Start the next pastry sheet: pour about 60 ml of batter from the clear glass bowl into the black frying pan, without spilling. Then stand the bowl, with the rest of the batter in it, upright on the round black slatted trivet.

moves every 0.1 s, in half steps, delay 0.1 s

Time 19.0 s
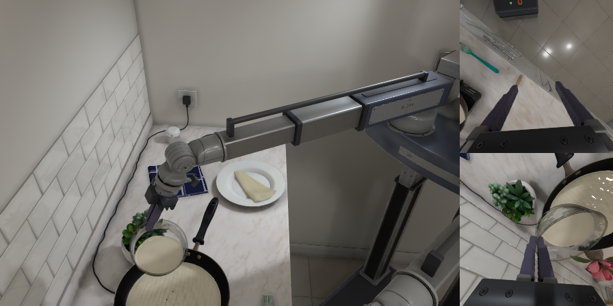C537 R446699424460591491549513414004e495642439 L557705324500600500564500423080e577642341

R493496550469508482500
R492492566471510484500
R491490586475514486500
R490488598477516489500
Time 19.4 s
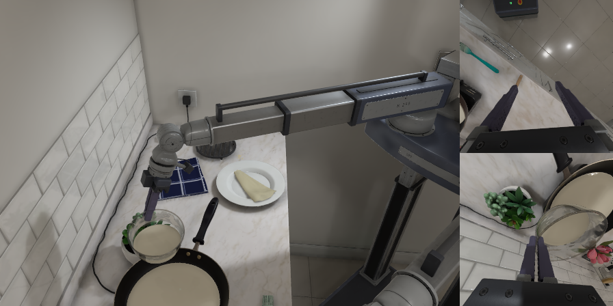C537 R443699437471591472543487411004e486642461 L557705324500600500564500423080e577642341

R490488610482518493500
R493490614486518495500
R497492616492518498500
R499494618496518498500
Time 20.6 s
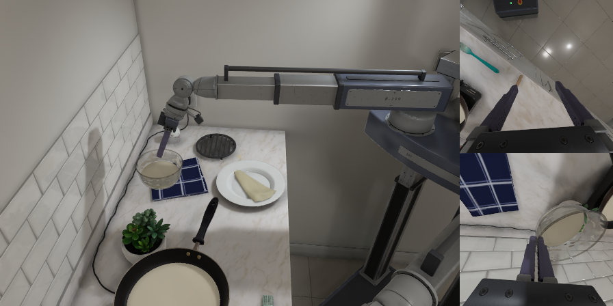C537 R444698506463590476506477403004e492642519 L557705325500600500564500423080e577642341

R528494608498518500500
R530494608498518500500
R534494604498518500500
R536494604498520500500
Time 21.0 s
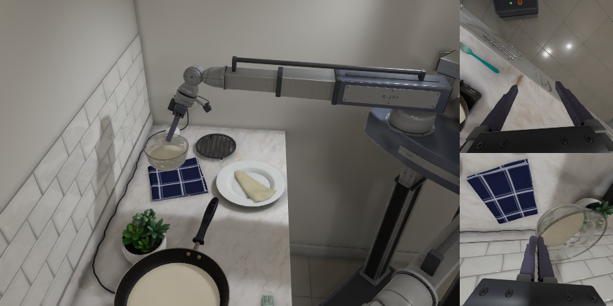C537 R448698526460590481495477403004e497642531 L557705325500600500564500423080e577642341

R540494605498520500500
R542494601498518500500
R544494599500518500500
R546494597500518500500
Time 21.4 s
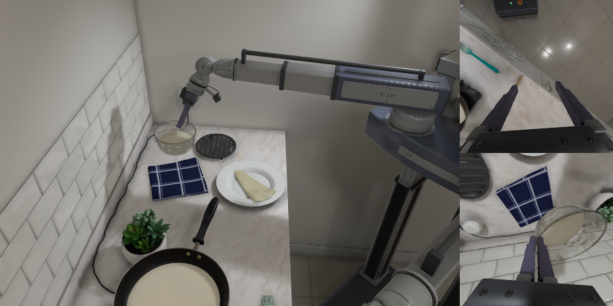C537 R457698549458590487481477405004e507642550 L557704325500600500564500423080e577642341

R549494595498520500500
R552494595498520500500
R555494593498518500500
R559494592498518500500
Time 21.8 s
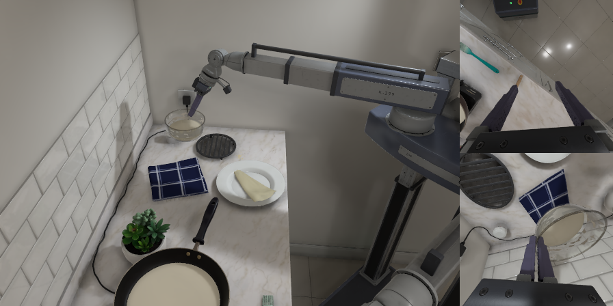C537 R465698566457590492469477408004e514642560 L557704325500600500564500423080e577642341

R561494588498518500500
R561494584500520500500
R563494582500520500500
R565494580498518500500
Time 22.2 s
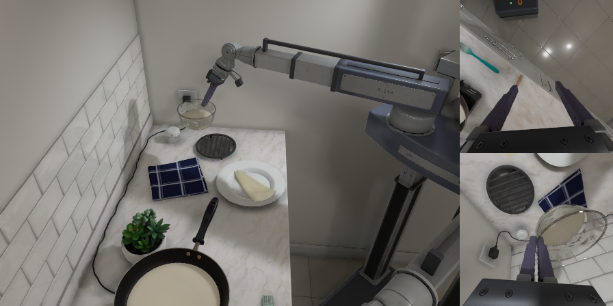C537 R478698587456590499456477413004e528642575 L557704325500600500564500423080e577642341

R564494574498516500500
R562494570498516500500
R557494559498516500500
R549494547498514500500
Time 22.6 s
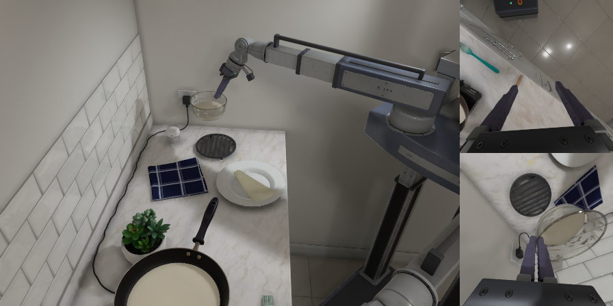C537 R489698600456590503447477418004e536642582 L557704325500600500564500423080e577642341

R536494530500510500500
R525494519
R512494509498502502500
hold
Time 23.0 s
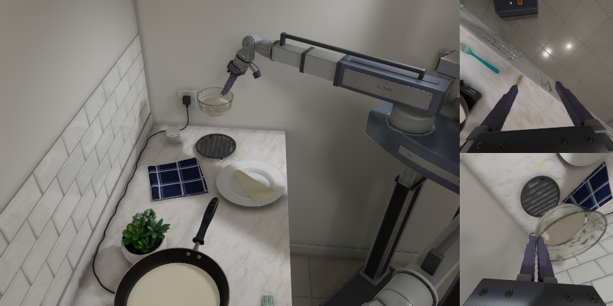C537 R495698606457590506443478421004e542642587 L557704325500600500564500423080e577642341

hold
R502494496
hold
R502496496 L502502498
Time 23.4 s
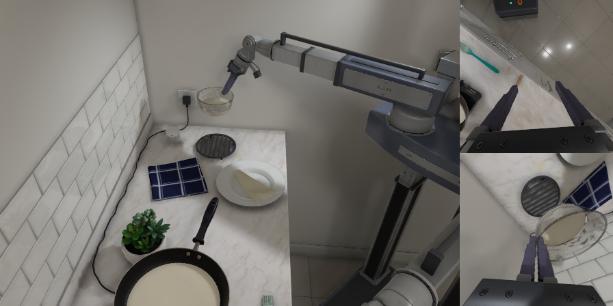C537 R495698606457590505443477421004e543642587 L557704325500600500564500423080e577642341

R502504498e504512500 L502510498e500512500
R502518498e504524500 L502524498e500524500
R502532498498500502500e502538500 L502538498e500538500
R502544498e500546500 L502550498e500546500
